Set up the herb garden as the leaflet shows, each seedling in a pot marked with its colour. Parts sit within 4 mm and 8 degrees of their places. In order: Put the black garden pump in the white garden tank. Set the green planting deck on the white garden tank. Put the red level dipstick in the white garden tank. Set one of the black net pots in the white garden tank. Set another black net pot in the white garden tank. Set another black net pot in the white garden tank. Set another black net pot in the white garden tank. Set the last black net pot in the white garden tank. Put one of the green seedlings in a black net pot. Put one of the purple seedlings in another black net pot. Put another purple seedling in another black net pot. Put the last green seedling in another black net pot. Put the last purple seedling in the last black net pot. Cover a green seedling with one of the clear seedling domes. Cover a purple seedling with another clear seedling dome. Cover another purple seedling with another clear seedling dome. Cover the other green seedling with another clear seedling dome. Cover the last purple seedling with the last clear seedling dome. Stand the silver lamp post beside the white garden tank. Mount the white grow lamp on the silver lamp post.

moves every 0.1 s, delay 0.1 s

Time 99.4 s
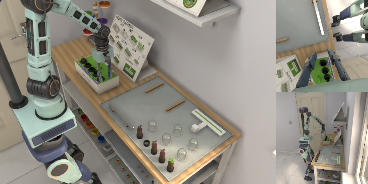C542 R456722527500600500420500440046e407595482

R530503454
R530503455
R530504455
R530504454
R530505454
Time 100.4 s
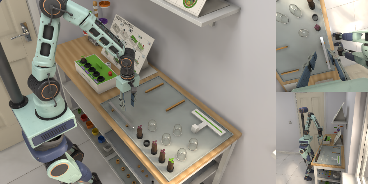C542 R491728474499600501420500440046e427600483

R527508459500501499500
R521508469
R514505479
R507502491
R502501498
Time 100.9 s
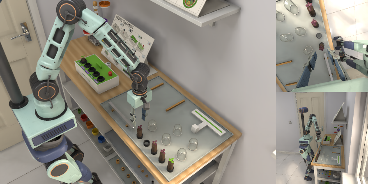C542 R501731459499600501420500440046e438605481

R500500500
hold
R500501500
R500508500
R500516500
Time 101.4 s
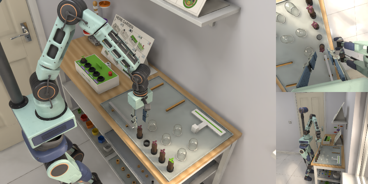C542 R501732459500600501420500440046e439605481

R500522500499499500500
R500524500
R499520500
R500514499
R500509500
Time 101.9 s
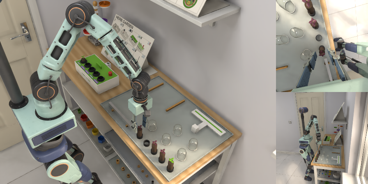C542 R501743459500600500420500440046e446610482

R500505500
R500502500
R500501500
R500500500500500500478
R500500500
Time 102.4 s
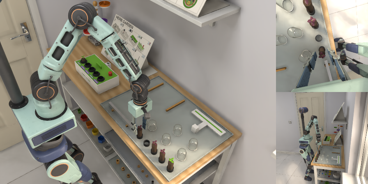C542 R501745459500600500420500440046e447610482

hold
hold
hold
hold
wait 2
R500488501
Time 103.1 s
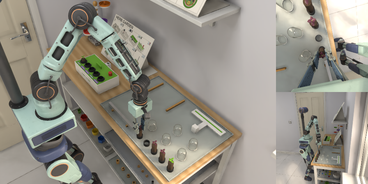C542 R501745459500600500420500440025e447610482

R498476503501501500500
R491470514
R483470528500500500500
R476475538
R473482541
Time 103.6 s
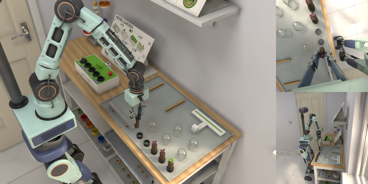C542 R494730470501600500420501440025e431602483

R472486543
R472488544
R471489545
R471491545
R471492544
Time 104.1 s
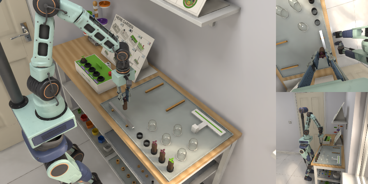C542 R478724494501600500420501440025e414596481

R472492544
R471493545
R471494544
R471494545
R472494545
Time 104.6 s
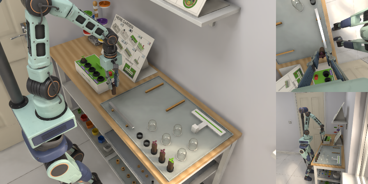C542 R461719521501600500420501440025e406594479

R471495545
R471496545
R472496545
R472496545
R471497545
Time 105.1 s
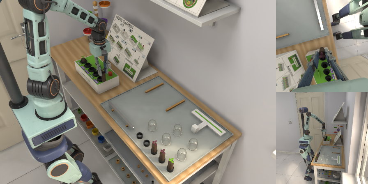C542 R446717544501600500420501440025e404596486

R471498544
R471499545
R471499545e491508527
R471500546
R471501545500500500500
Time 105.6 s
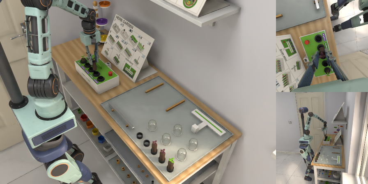C542 R428716571500600500420500440025e400600500

R473503543
R475504540
R480505531
R487504520
R494502509
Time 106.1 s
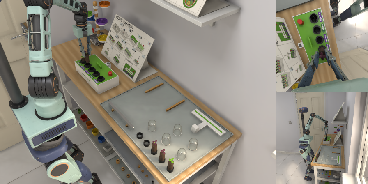C542 R417718587500600499420500440025e396606513

hold
R500500500
hold
R500501500
R501507500
R501513501
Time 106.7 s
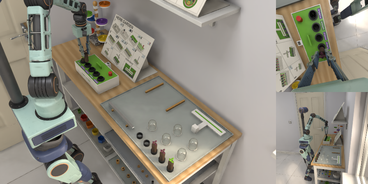C542 R417720588500600500420500440025e396607514

R500516501
R500517500
R500520499
R501523500
R500523500
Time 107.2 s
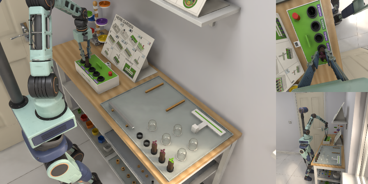C542 R417729588500600500420500440025e397610519

R500518500
R500512500
R500507500500500500514
hold
R500501500
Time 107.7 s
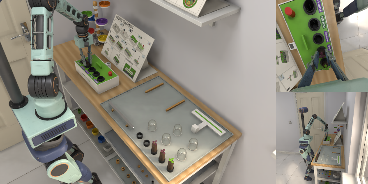C542 R417736588500600500420500440028e397612522

hold
hold
hold
R500488500
R501476498
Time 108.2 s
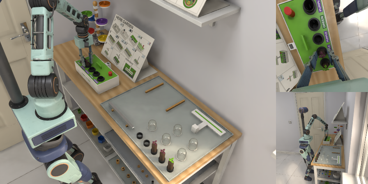C542 R417735588500600500420500440040e397612521

R507469490
R513470480
R521479468
R527489459500500500503
R528495457
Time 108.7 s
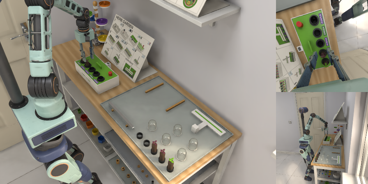C542 R426722575500600501420500440040e400603507

R528496456
R529498456
R529499456
R529499457
R528499456
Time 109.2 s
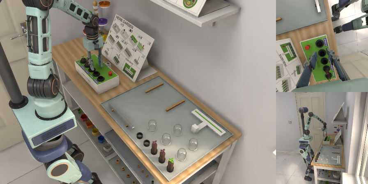C542 R442721551500600501420501440043e404597493

R528500456
R528501457500500500503
R529501457
R529501457
R529502456
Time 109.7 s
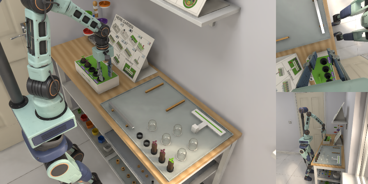C542 R456721529500600501420501440046e407595483

R528502457
R529502456
R529502456
R529503457
R529503457
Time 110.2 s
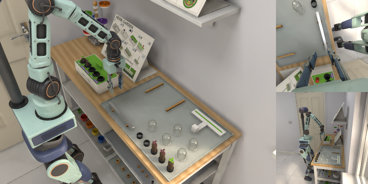C542 R474723502500600501420500440046e412595480

R529503457
R529503457
R528504457
R528504457
R529504456e526510504
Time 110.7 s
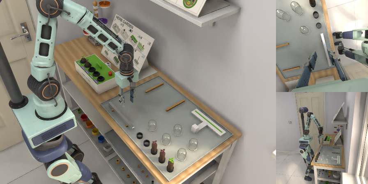C542 R488724481499600501420500440046e423598482

R529505456e529511503
R529505457e530512498
R529505456e531513494
R529506456e531515491
R529506457e531516489
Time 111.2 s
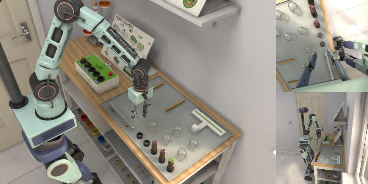C542 R506727454499600501420500440046e441606480

R527507460500500499500e529517488
R525507462
R519506471
R513505480
R506503491
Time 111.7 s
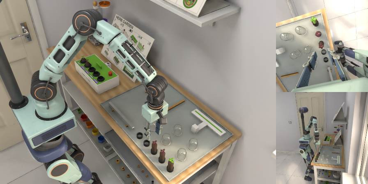C542 R518730438499600501420500440046e454615473

hold
R500499500
hold
R500500500
hold
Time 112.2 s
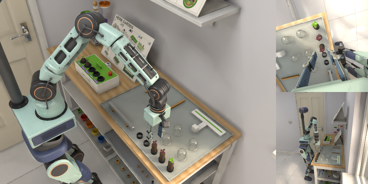C542 R519731436500600501420500440046e455615473

R500506500
R500518500
R500527500
R500528500
R500522500
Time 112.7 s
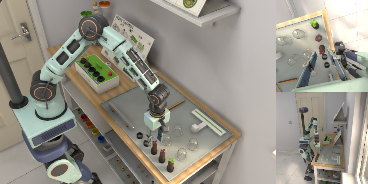C542 R519741436500600501420500440046e459619472

R500513500
R500506500
R500502500
hold
hold
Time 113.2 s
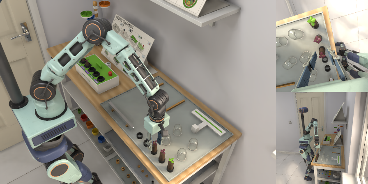C542 R519745436500600501420500440046e461620472

R500500500499500500479
hold
R500500500500500500500
hold
hold
hold
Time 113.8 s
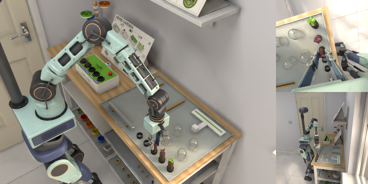C542 R519745436500600500420500440026e461620472

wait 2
R500488501
R498476503
R489471516
R480474530
R475479539
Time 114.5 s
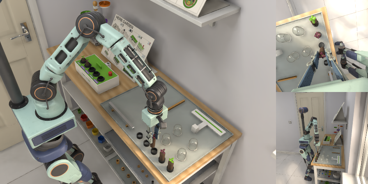C542 R514733443501600500420501440026e451612476

R472485543
R470488545
R470489545
R471490545
R471491545
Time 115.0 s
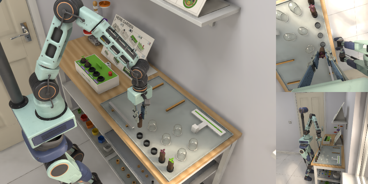C542 R498726467501600500420501440026e431602483

R471492545
R471493545
R471493545
R470493545
R470493545
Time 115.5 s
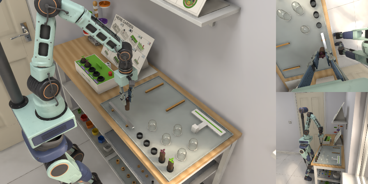C542 R480722495501600500420501440026e415596481

R471494544
R471495545
R470495546
R470495545
R471495545
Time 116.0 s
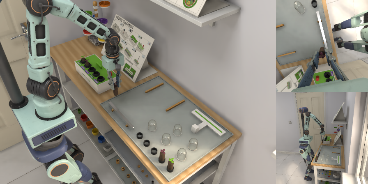C542 R465719517501600500420500440026e407595479

R471496545
R470496546
R470497546
R471497546
R471498546
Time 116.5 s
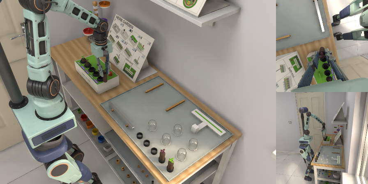C542 R448717542501600500420501440026e404596486

R471499545
R471500545
R470501545e492508527
R471502544
R474503541
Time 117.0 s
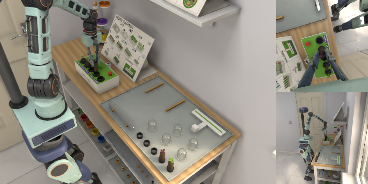C542 R430717569501600500420500440026e401600500

R480504531
R487504520
R493502510
R499501503
hold
